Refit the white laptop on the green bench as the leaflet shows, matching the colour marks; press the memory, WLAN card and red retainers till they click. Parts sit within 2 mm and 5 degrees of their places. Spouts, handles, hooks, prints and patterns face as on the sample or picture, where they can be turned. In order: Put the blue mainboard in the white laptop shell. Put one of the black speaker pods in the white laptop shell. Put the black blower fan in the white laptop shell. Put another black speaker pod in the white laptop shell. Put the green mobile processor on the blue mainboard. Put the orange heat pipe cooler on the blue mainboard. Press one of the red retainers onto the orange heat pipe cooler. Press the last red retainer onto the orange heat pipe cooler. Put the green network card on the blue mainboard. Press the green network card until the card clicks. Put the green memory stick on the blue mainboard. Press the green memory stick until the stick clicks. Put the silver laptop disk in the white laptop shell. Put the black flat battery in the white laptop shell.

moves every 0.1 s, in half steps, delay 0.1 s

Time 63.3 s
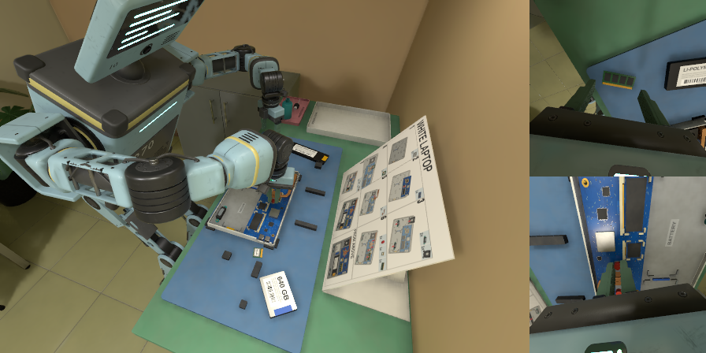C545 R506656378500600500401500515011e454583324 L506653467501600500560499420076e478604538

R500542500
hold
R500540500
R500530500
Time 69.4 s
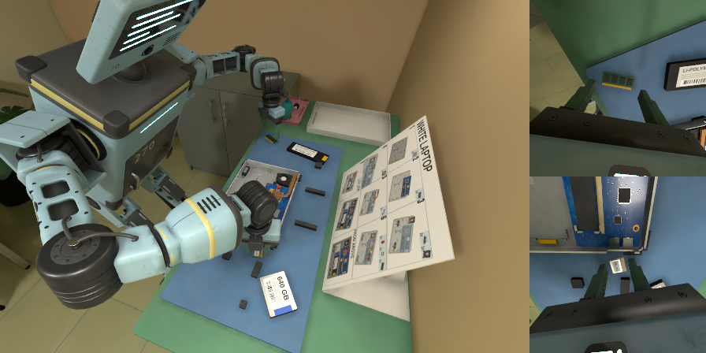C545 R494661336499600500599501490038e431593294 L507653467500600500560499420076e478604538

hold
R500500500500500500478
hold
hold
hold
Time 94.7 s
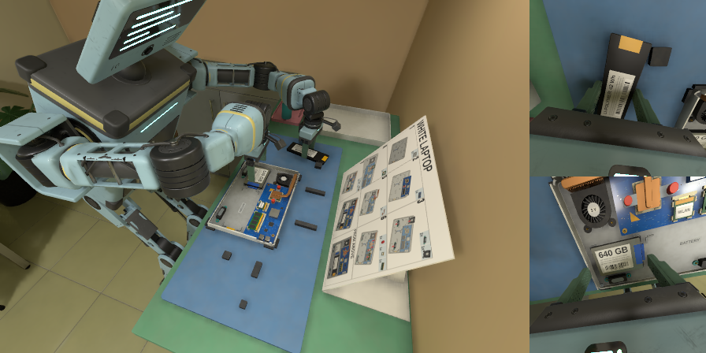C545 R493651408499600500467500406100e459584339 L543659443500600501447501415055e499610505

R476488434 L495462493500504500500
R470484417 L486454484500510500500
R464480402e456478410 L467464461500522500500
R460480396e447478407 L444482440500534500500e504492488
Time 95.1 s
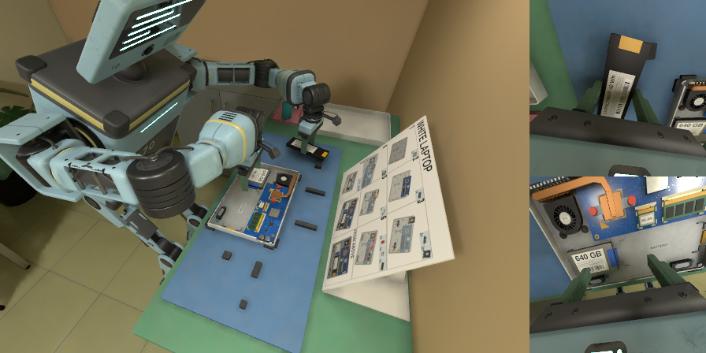C545 R486647390500600500467500406100e451581321 L540651439500600500440500420055e500607503

R459480394 L431494421501542502500
R460482396501498502500 L424500415503546501500
R461478395 L423496411501550502500
R460480396 L422500414501550502500
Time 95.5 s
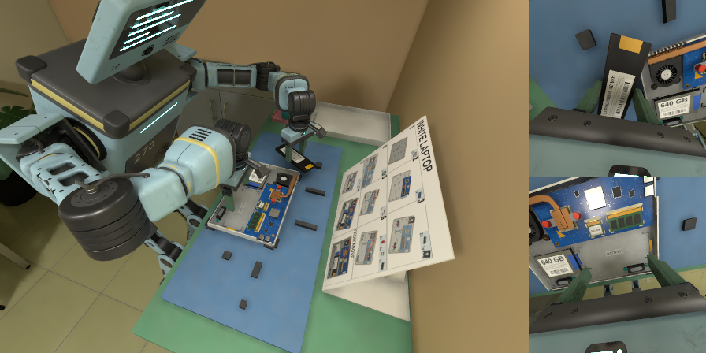C545 R478643367500600501468501405100e436579301 L524650421500600501416501445055e503607493

R462480401e420494433 L422500414501548502500
R464482409e422494443 L422500416500548500500
R469484420 L422498416500548500500
R472488429 L425500417500546500500
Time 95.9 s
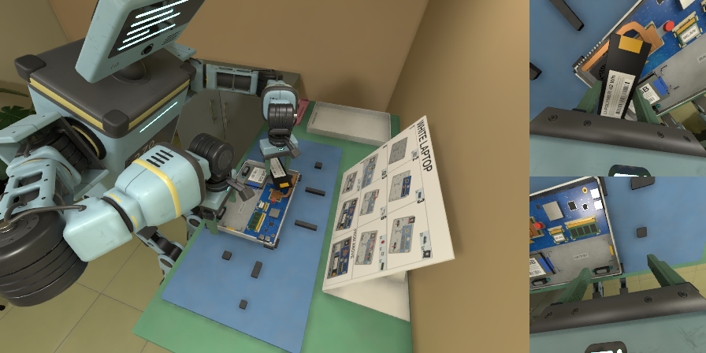C545 R471639349500600501467501405100e423578290 L509650404500600502403501475055e504608481

R478488440 L431498421500544500500e496494419
R482490451 L435498426501542502500e493492422
R487492464 L441498432500538500500e488494426
R490496474 L446500441502534499500e485494431
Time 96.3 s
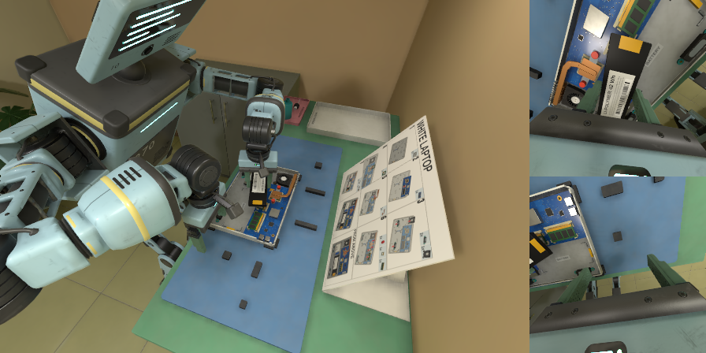C545 R466637336499600501468501405100e409580283 L493650385501600502401501511055e503607459

R495498485498500501500 L453500447500530500500
L458502454500526500500
L471508466500518500500
L482518479500512500500
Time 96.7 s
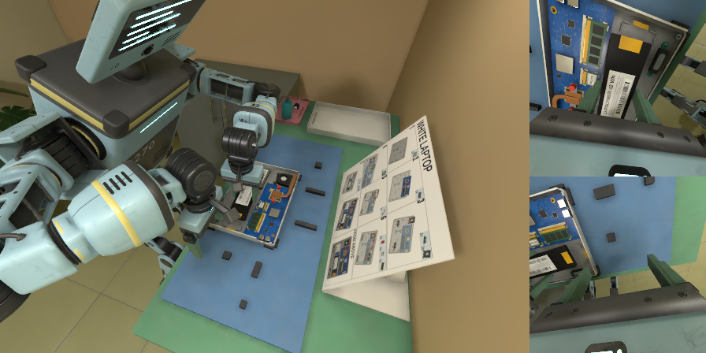C545 R465636334499600500468500405100e408580282 L484651376502600503404501529055e500607450

L490522491
L497522497500502500500
hold
L500504500
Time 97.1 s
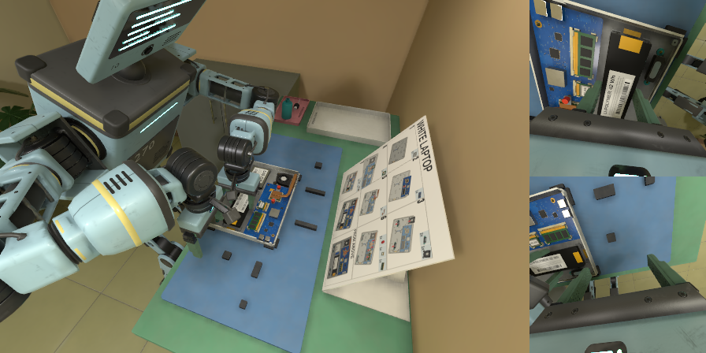C545 R465636334499600500468500405100e408580282 L483656374501600503405500533055e499609447

hold
hold
L500498500
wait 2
L500500500
L499502498499500498500
L497506499
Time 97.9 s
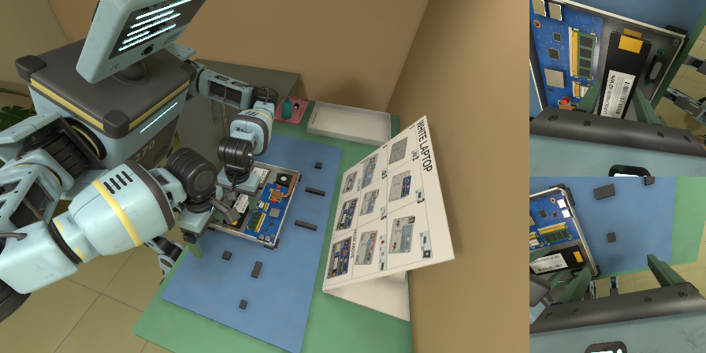C545 R465636334499600500468500405100e408580282 L483656374502600503405501533055e499609447

L498508501
L500508500
L499504498
L499502496498500501500
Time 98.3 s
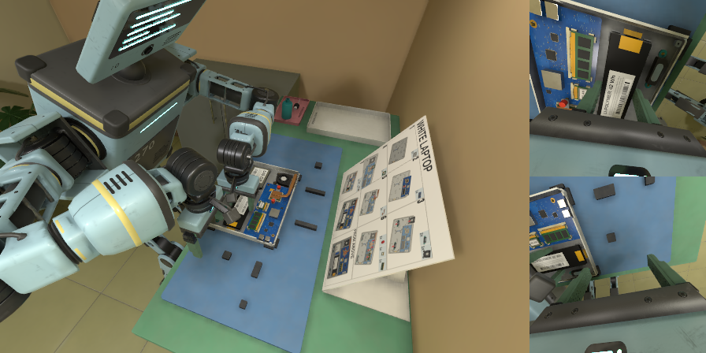C545 R465636334499600500468500405100e408580282 L482658374502600503405501533055e498610447

L499504498494500502500
L500506500
hold
hold
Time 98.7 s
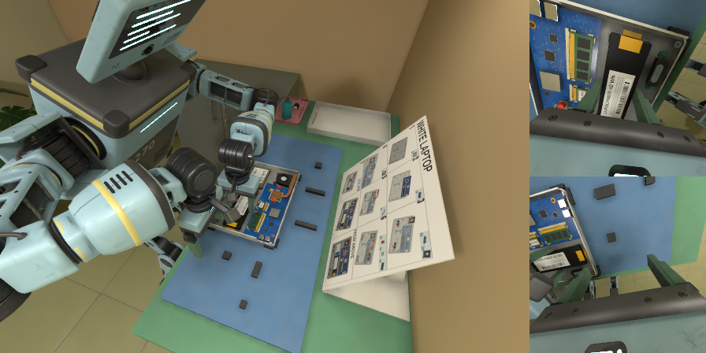C545 R465636334499600500468500405100e408580282 L482658374501600500405501533055e499611448

L500498500
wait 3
L500500500500500500510
L500502500500500500504
hold
hold
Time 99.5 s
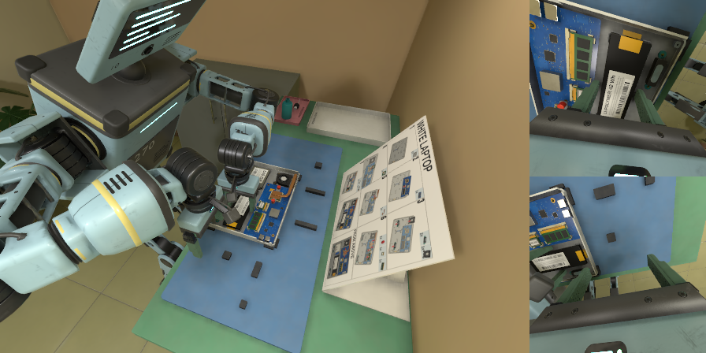C545 R465636334499600500468500405100e408580282 L482658374501600500405501533059e499611448

L500496500
L500486500
L501474504
L505464513
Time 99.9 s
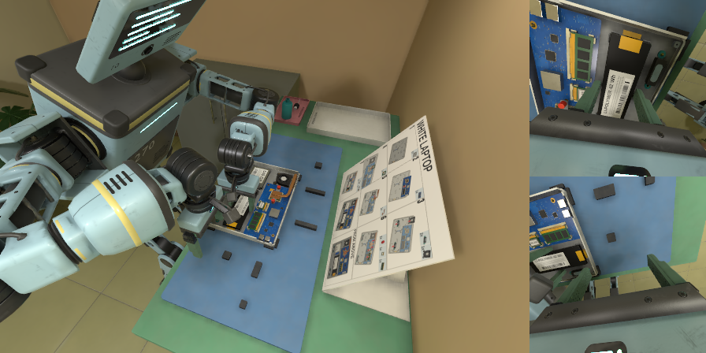C545 R465636334499600500468500405100e408580282 L482657374501600500405501533059e499611448

L512460534
L521464563
L530474587e526476588
L535478602e524462606
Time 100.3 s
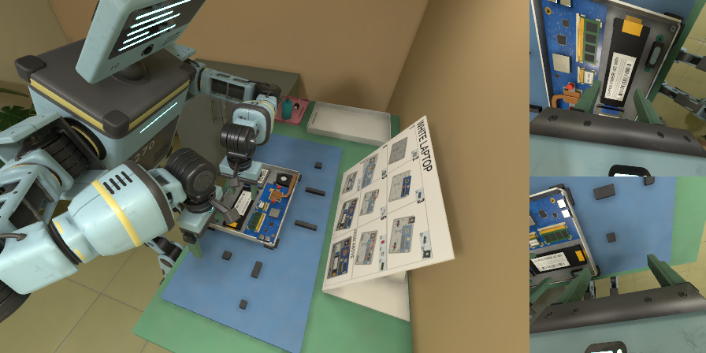C545 R465637334499600500468500405100e408580282 L485649381502600500405501533059e502607455

L535476608e516470613
L535476608500498500500e506484615
L534478605e497490610
L534478598
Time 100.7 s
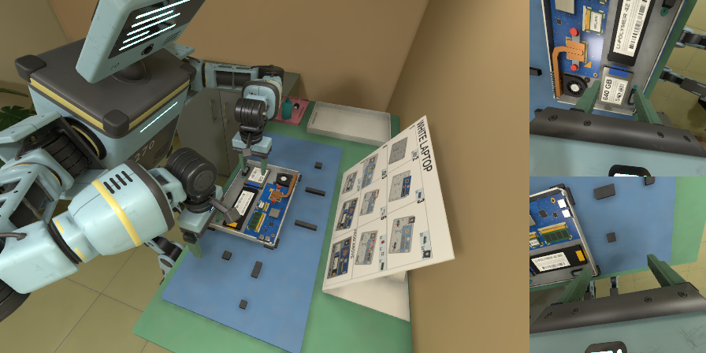C545 R465636334499600500468500405100e408580282 L493643407502600499405502532059e505601485

L531480591
L528480583
L525484574
L521486565
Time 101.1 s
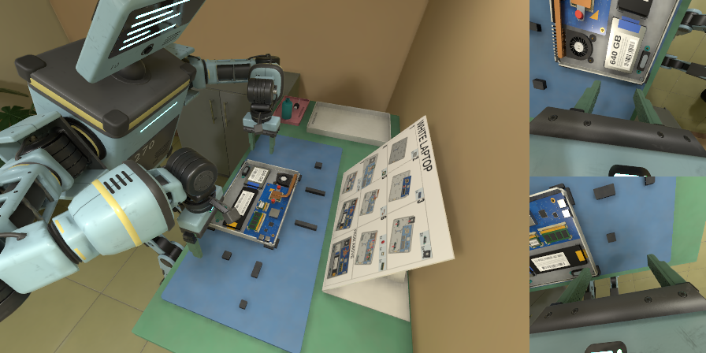C545 R465636334499600500468500405100e408580282 L500639426502600499405502532059e501600504

L519488557
L516490550
L514492539
L511494530
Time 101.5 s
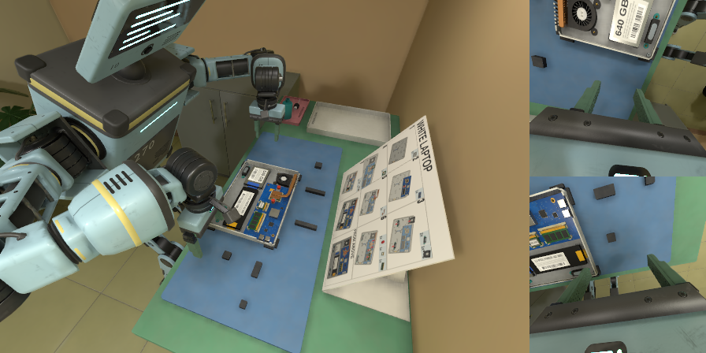C545 R465636334499600500468500405100e408580282 L503637437502600499405502532059e498599512

L508494521
hold
hold
hold
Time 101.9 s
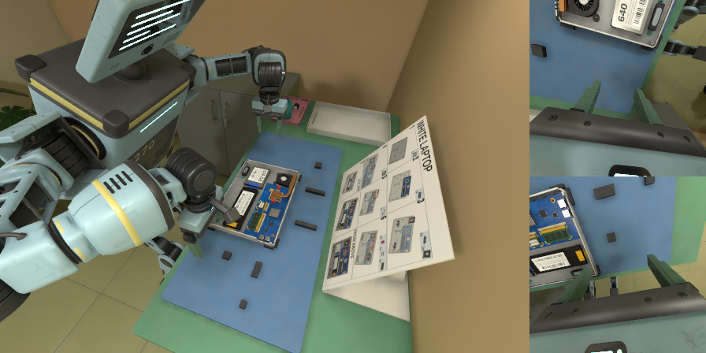C545 R465636334499600500468500405100e408580282 L505636442502600500405502532059e495599516

hold
hold
hold
hold
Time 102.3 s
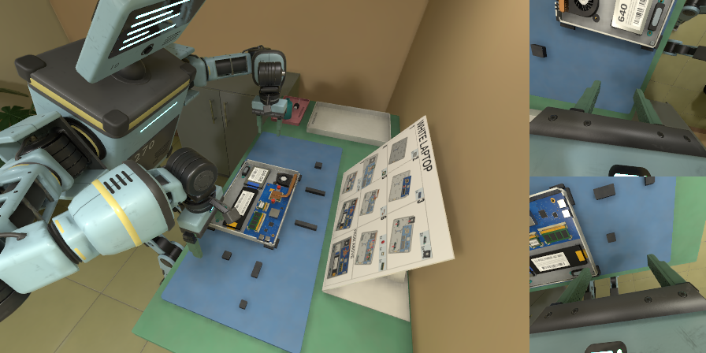C545 R465636334499600500468500405100e408580282 L505636442502600500405502532059e496599516

hold
hold
hold
hold
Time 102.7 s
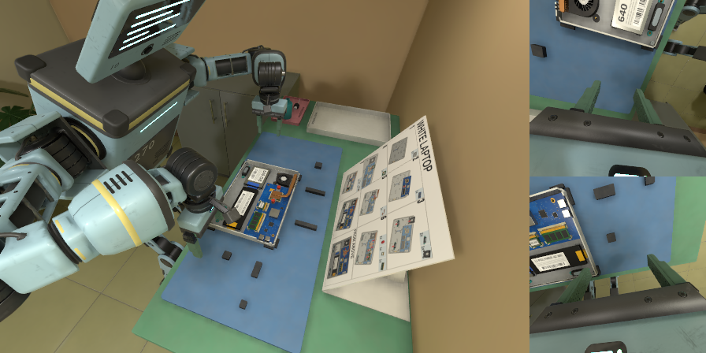C545 R465636334499600500468500405100e408580282 L505636442502600500405502532059e496599516

done
